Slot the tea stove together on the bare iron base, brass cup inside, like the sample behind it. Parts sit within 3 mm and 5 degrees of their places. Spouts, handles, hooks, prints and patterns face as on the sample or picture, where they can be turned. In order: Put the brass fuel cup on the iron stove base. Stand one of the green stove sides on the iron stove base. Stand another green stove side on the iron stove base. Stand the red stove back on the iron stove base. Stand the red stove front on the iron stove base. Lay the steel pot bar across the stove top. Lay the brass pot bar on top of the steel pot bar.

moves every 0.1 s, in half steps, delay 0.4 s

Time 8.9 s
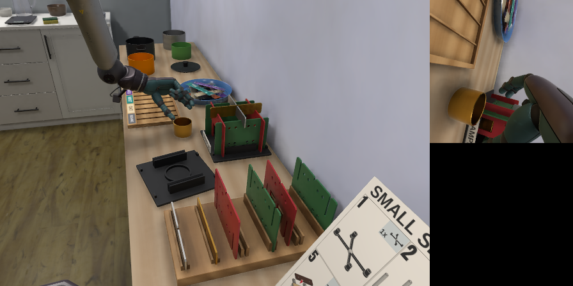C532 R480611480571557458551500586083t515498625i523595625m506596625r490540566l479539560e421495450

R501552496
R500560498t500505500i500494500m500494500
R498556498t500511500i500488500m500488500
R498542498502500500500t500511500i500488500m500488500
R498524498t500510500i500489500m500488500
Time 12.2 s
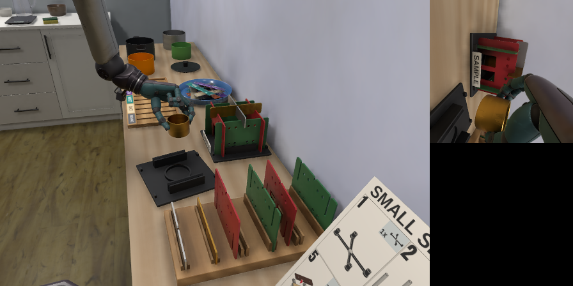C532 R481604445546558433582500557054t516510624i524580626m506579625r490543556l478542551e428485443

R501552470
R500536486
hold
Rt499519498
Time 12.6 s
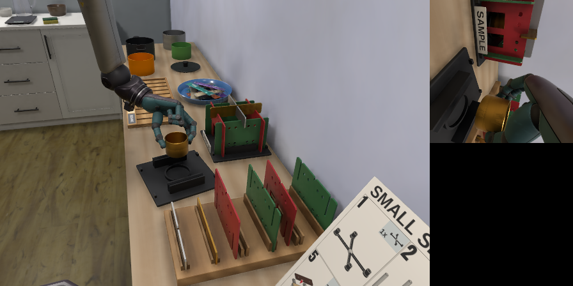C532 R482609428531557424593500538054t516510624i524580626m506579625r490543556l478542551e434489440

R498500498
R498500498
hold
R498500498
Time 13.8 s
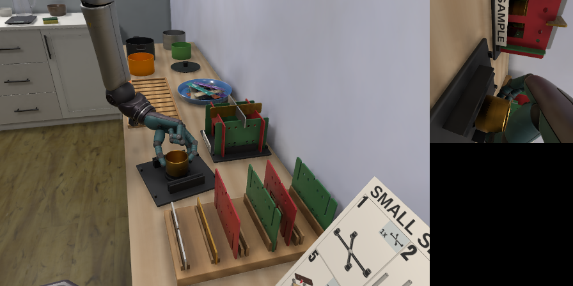C532 R482619424527558423594500533054t515510624i524580626m506579625r490543556l478542551e437499440

hold
R498500498
Rt502519498i500491499
hold
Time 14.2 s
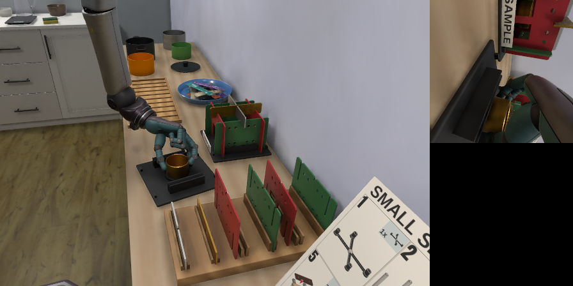C532 R483622424527558423594500533054t515510624i524580626m506579625r490543556l478542551e437502440

Rt501509499i500495499m500496499
Rt499500500i499500500m500499500
Rt500498500i499502500m500502500
Rt500497500i500505500m500505500
Rt500494500i500510500m500511500r500499502l500499501
Ri500508500m500508500r500496504l501498505
Rt501498500r500499505l500499504
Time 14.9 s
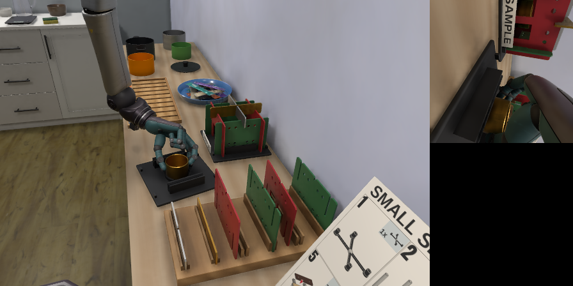C532 R482622424527558423594500533056t514509624i524580625m506579625r490543556l478542551e437502441

Rt501501500r500499503l501498504
Rr500501504l500499504
Rl501499504
Rr500501503
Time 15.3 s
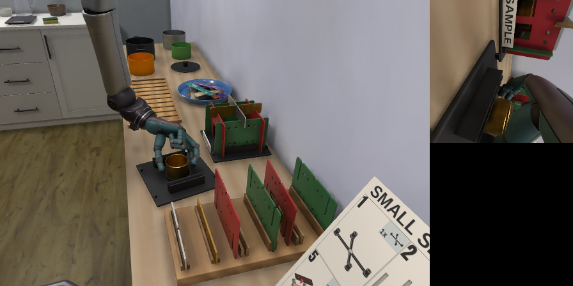C532 R483622424527558423594500533072t514503624i523589626m506589625r490541559l479540553e437502440

Rr500500502
Rl500500501
Rr500499501
R498496498r500499501
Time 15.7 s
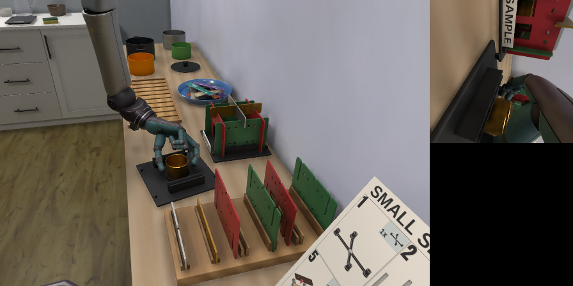C532 R483622424527558423594500533071t515504624i523589626m506589625r490541563l479539558e437502440

R498484498
R498468498
R500446498
R503424496t500506500i500495500m500494500
R518406489t500512500i500489500m500488500
R537396476500500498500t500512500i500489500m500488500
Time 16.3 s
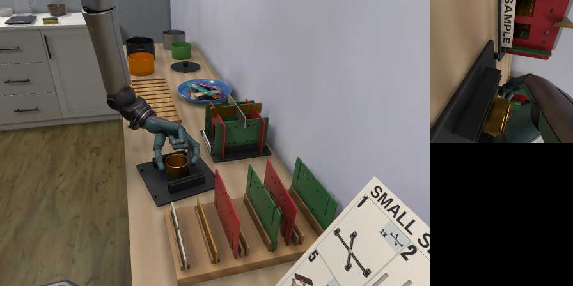C532 R482621424527558423594500533071t515504624i523589626m506589625r490540566l479539560e437502440

R563400462498498498500t500511500i500489500m500488500
R584414449t500510500i500488500m500488500
R599430442496498497500t500509500i500488500m500488500
R608442439497498495500t500509500i500488500m500495500
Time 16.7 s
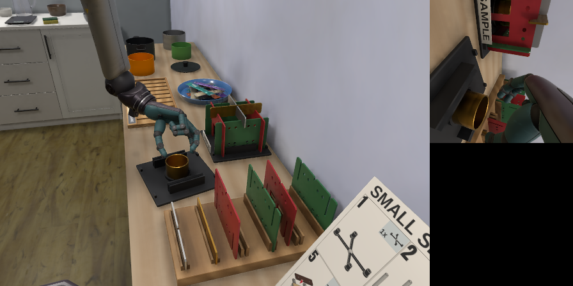C532 R484609423527558424594500534055t515512624i523582626m506581625r490540566l479539560e437491438

R612452436t500509500i500494500m500494500
R615460434499498496500t500501499i500498499m500497499
R615464432499496496500t500506498i500495498m500493498r500500499l500501499
R615468432497496495500t500502500i500498500m500499500r500500501l500501500
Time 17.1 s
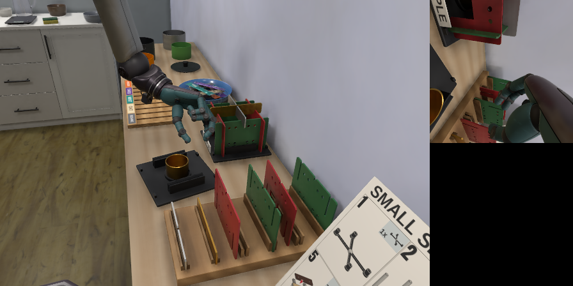C532 R498595416529557423594499534028t515524625i523567626m506566626r490540566l479539560e439478431

R615470434497496495500t500508498i500496499m500497499r500500499l500500499
R615472434497496495500t501512497i499495499m500496498r500500497l501500497
R612476436t500500501i500501500m500499500r499500500l500499500
R610484438499498496500t500502500i500499500m500499500r500500499l501500500
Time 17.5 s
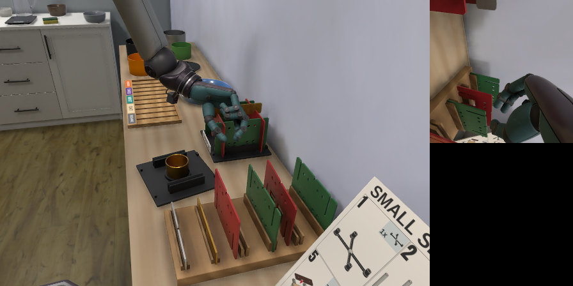C532 R518588405531556423593498536015t515530623i523561624m506561624r490540565l479539559e444476423

R606494439499496496500t499493502i501504501m500504502r500500502l500500502
R601508442499496496500
R588526450499496496500
R570542457
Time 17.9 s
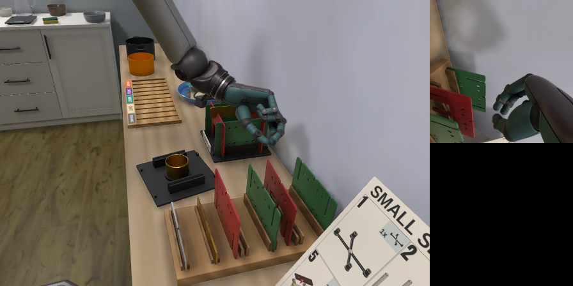C532 R537584395533553422593497537007t516537623i523558624m506558624r490540564l479539558e450477415

R545548471
R523542486
R507526493
R500512498
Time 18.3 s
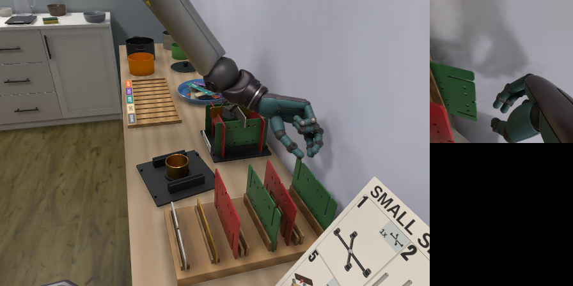C532 R554586386535552422592495539014t515532624i524561625m506562625r490540566l479539559e457485409

hold
hold
hold
R498510500
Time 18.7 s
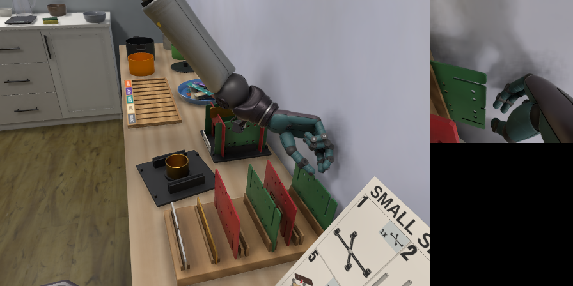C532 R558593384536552422592495539015t515532624i524561625m506562625r490540566l479539559e460494407

R498524500
R496538499
R498544498
R498542498
R498536498t500504500i500496500m500495500
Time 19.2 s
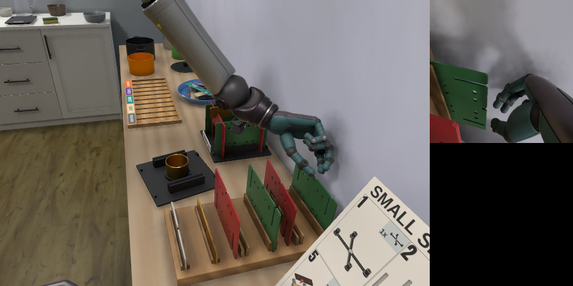C532 R559593384536552422592495539015t515532624i524561625m506562625r490540566l479539559e461495407

R500522500
R500512500t500504500i500496500m500495500
R502502500t500504500i500496500m500495500
Ri500496500m500495500
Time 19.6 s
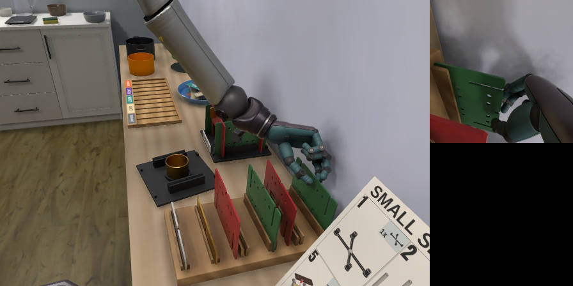C532 R558600384536552422592495539015t515532624i524561625m506562625r490540566l479539559e462501407

Rt500504500i500496500m500495500
Rt500502500i500495500m500499500
Rt501505498i499498499m500498498
Rt501512496i498496498m500495497r500500497l500500498
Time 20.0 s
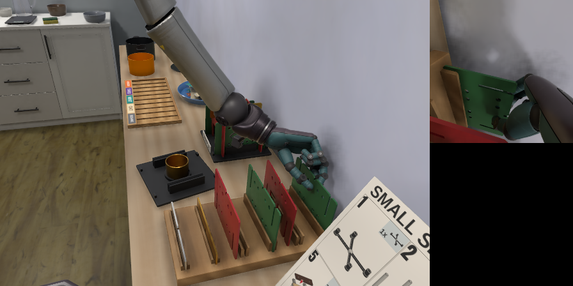C532 R559603384536552422592495539005t515536624i524556625m506556625r490540566l479539559e462504407

Rt502517493i498494496m500492495l501500497
Rr500500497
R498490498t502515494i498493497m499492496r500500497l501501497
R498476498r500500497
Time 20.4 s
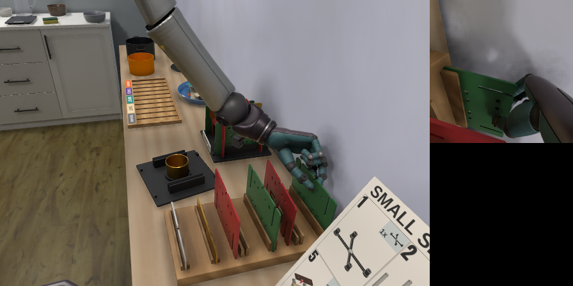C532 R559603384536552422592495539001t515538624i524553626m506553626r490540566l479539559e462504406

R497454504498498498500r500500497l500500498
R494428513498494498500i499492497r500500497l500500498
R482424532498484500500
R468436555500470500500t499514495m499491496r500501498l500501498
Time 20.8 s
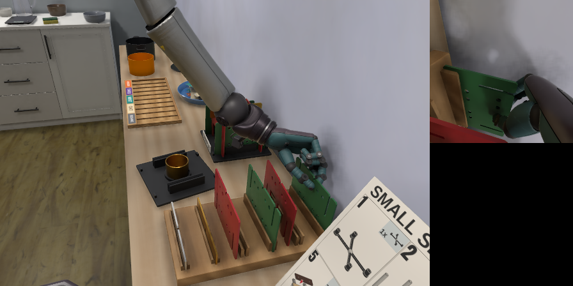C532 R559603384536552422592495539000t515540623i524553625m507553625r490540562l479539556e462504406

R457460574500460500500
R451478585500454500500
R450488589500452502500r499501499l500501499
R449494587500452502500
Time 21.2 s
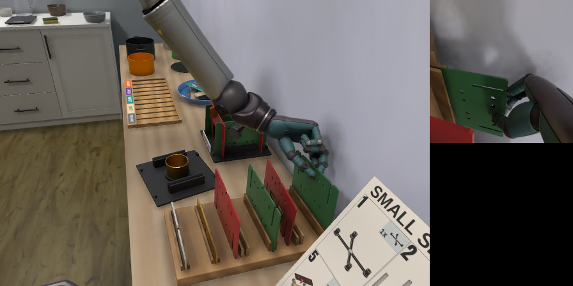C532 R558594386539551423590495542000t517540623i524553625m506553625r490540559l479540553e460496408

R447498582500452502500
R445498574500452500500i498493497r500501499e502476478
R444498566500452500500e505478472
R442498555500450500500e505478468
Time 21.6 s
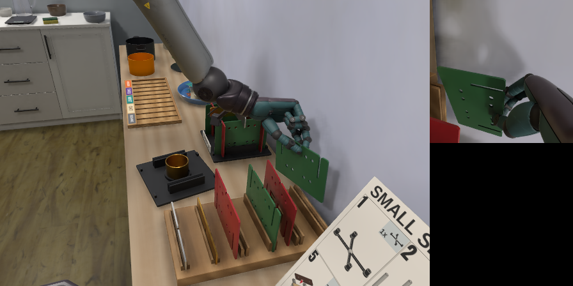C532 R552589400556551435577495563000t517540624i524553625m506552625r490541557l478541552e456486411

R438498544500450502500
R433500535500450502500
R431498523500452500500t498514494r500501499
R427500514500452500500
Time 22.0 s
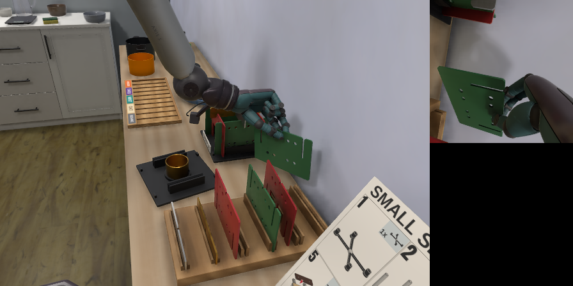C532 R543589413572551452557496582000t517540624i524553625m506552625r490542556l478542551e455481409

R424500503500452500500
R422498495500450500500
R419498484500450500500
R415500473500450500500
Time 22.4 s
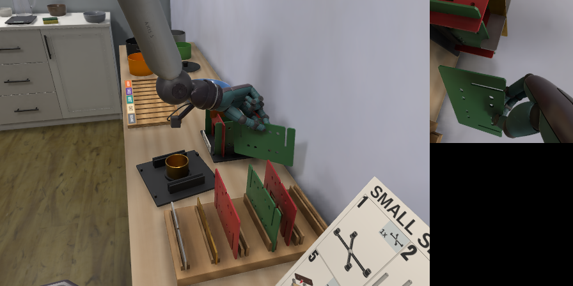C532 R533589421582551474532497595000t516540624i524553625m506552625r490542556l478542551e456477404

R413500465498452500500
R410500456498452500500
R409502452498452500500t497514495i498493498
R407506448500452500500
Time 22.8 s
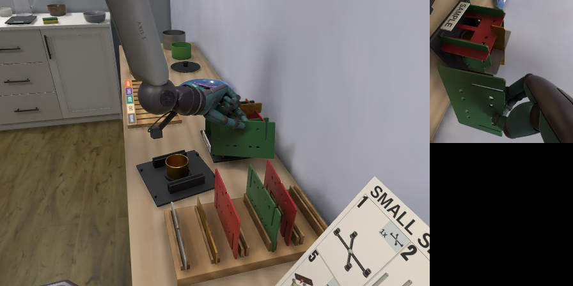C532 R521590423586551498504497600000t516540623i524553625m506552625r490543556l478542551e457475398

R411512448500454500500
R419518452500458500500
R436524461500466498500
R456530472500476498500
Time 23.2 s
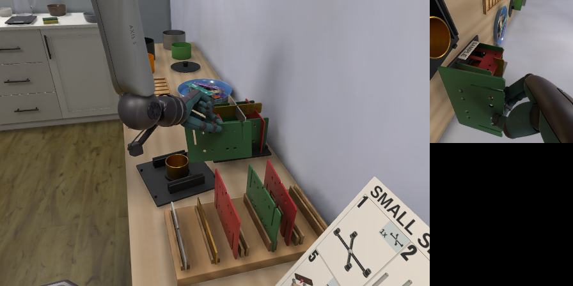C532 R506590418583551521477498597000t516540624i524554625m506552625r490543556l478542551e459475392

R474526483500486498500
hold
R495506495
hold
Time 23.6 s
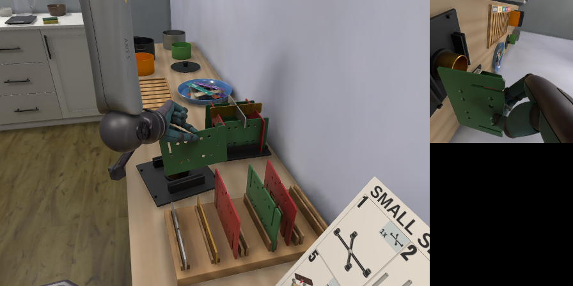C532 R492593411575552541454498589000t516539624i523553625m506552625r490543556l478542551e461479387

hold
hold
hold
hold
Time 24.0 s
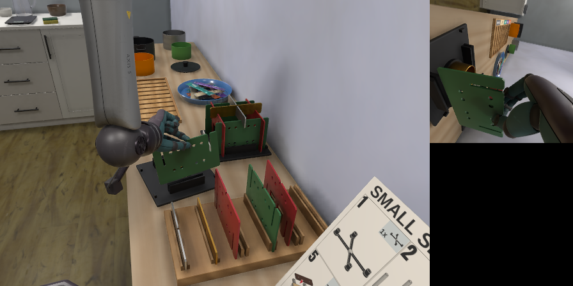C532 R489596409573551546448498585000t516539624i523553625m506552625r490543556l478542551e463483386

R498496500
R498496502
Rt496514494
hold
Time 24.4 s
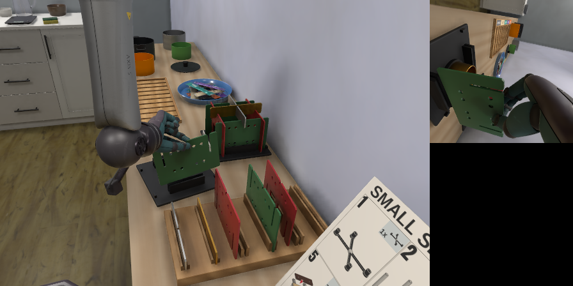C532 R489597409573551545448498585000t516539624i523553625m506552625r490543556l478542551e463483386

hold
hold
R498498498497496504500
R498500498497494508500
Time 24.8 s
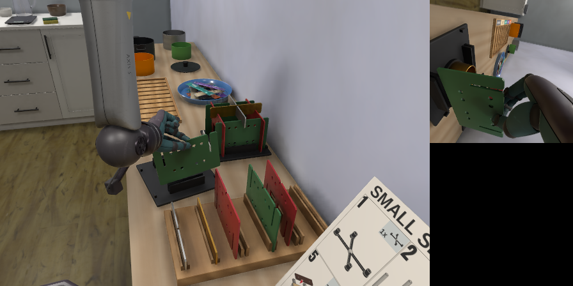C532 R489597409573551545448498586000t515539624i523553625m506552625r490543556l478542551e463483386

R500502500494492513500
R500504500493490515500
R500506500493490515500
R498508498494492511500
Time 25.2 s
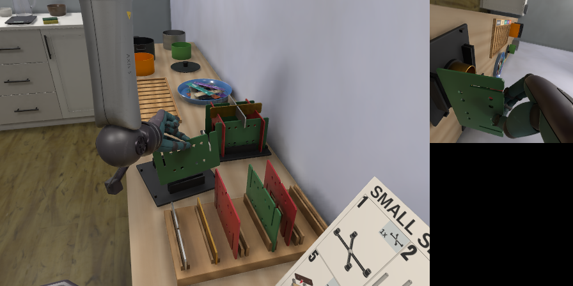C532 R489597409573552546448498585000t515539624i523553625m506552625r490543556l478542551e463483386

R498512500
R498516500
R498518500
R498516500
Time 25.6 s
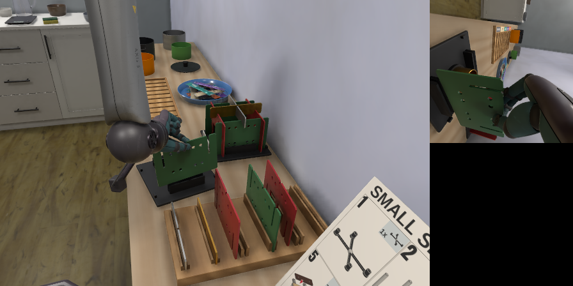C532 R489598409566559547444497583000t515539624i523553625m506552625r490543556l478542551e462482388

R498516498
R498516498
R498516498
R498514500
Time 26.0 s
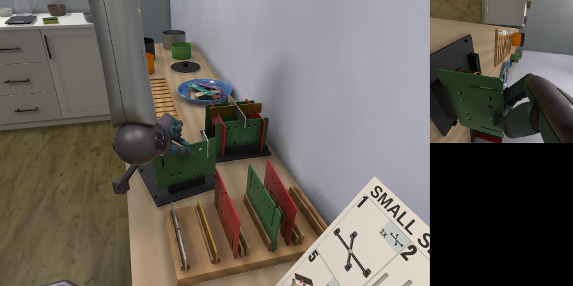C532 R489601410563561547442497581000t515539624i523553625m506552625r490543556l478542551e463484389

R498508500
hold
hold
R500502500
